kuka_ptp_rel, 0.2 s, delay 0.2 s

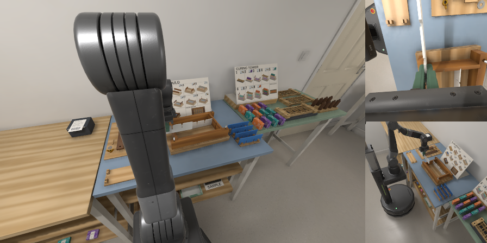R joints 3 17 98 1 66 -94, 439 -81 1026, 0 1 -100, 100 3 0, 3. Torso joints 437. Base. Camera -86 -23 1490, 76 -20 -62, -26 -97 0

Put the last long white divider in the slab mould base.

PTP_REL {A1 5.42, A2 3.54, A3 -4.69, A4 -0.02, A5 1.15, A6 -5.42}
GRIP(0.0)
